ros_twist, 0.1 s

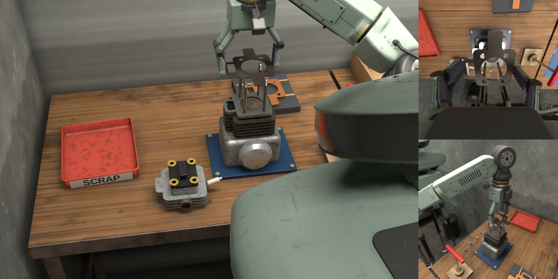R 719 -15 253, 0 0 -100, -14 -99 0, 98. Base. Camera -133 288 846, 73 -19 -66, -26 -97 -2

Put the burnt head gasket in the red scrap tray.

twist: {linear: {x: 0.036, y: 0.120, z: 0.011}, angular: {x: 0.00, y: 0.00, z: 0.00}}
gripper: {position: 0.092}
cmd_vel: {linear: {x: 0.000, y: 0.000}, angular: {z: 0.00}}
